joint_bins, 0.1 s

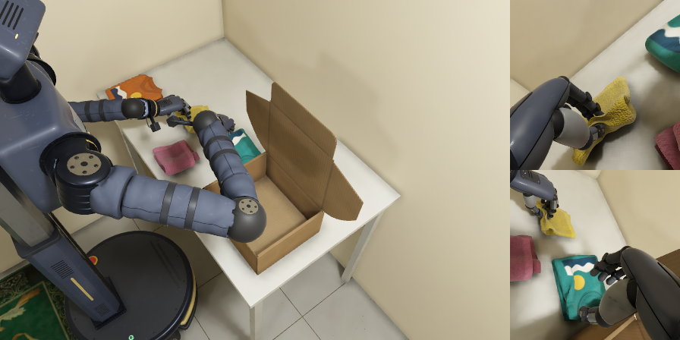R joints 74 47 -91 123 51 -55 40, 453 -71 958, 0 0 -100, 70 71 1, 50, tips 15 14 125, 21 79 126, 4 79 126, -12 80 122, -27 82 109. L joints -9 29 -26 117 -19 -48 49, 474 192 818, 37 1 -93, -93 1 -37, 5, tips 13 -34 124, 21 -53 125, 4 -54 126, -13 -48 122, -27 -49 110. Torso joints 747. Base. Camera 79 -804 1933, 34 48 -81, 81 -58 0

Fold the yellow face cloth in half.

128 128 128 128 128 128 128 134 128 128 128 128 128 128 128 128 128 128 128 128 128 128 128 128 128 128 129 128 127 128 0 128 128 128 128 128 128 128 128 128 128 128 128 128 127 128 128 128 128 128
